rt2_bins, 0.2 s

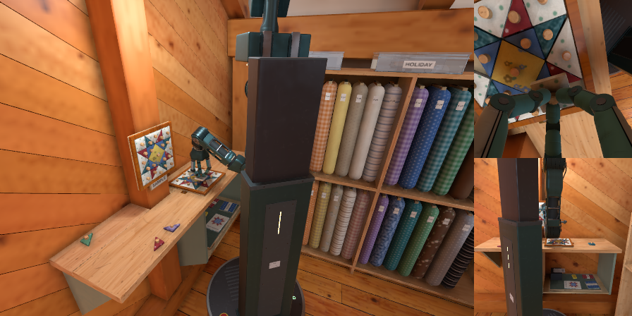R 273 225 74, 1 0 -100, -100 -5 -1, 8, tips 0 -12 151, 11 6 151, -10 6 151. Base. Camera -746 324 635, 87 -25 -42, -27 -96 1

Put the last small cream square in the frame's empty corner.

0 107 129 125 128 128 128 255 128 128 128 128 128 128 128 128 128 128 128 128
